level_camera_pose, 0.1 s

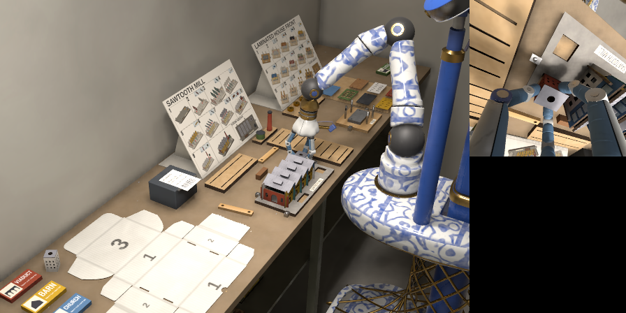R 223 1138 1831, -9 100 -3, -53 -7 -84, 36, tips 0 -22 145, 24 14 146, -24 14 146. Base. Camera 1180, -1 53 85, 100 1 0
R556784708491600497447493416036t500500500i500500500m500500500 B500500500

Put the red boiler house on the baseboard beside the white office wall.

R556784708488599496448490415021t500507497i482494493m518494493
